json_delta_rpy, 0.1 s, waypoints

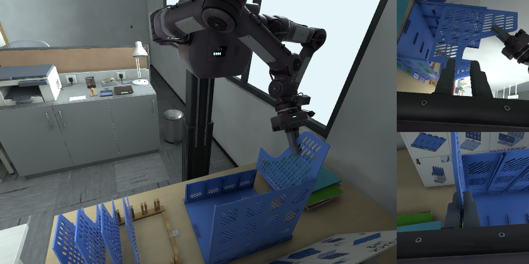R 515 81 342, 65 -3 -76, -5 -100 -1, 2. L 282 311 267, 69 -71 -14, 10 -10 99, 20. Base. Camera 879 -430 728, -78 34 -53, 38 92 4

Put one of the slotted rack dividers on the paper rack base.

{"right": {"position": {"x": 0.6, "y": -0.7, "z": -18.6}, "rotation": {"roll": 0.1, "pitch": -0.1, "yaw": -0.2}, "grip": 0.00}, "left": {"position": {"x": -0.3, "y": 0.1, "z": 0.2}, "rotation": {"roll": -0.2, "pitch": 0.3, "yaw": 0.1}}, "base": {"forward": 0.5, "left": 0.0, "turn_left": 0.0}}
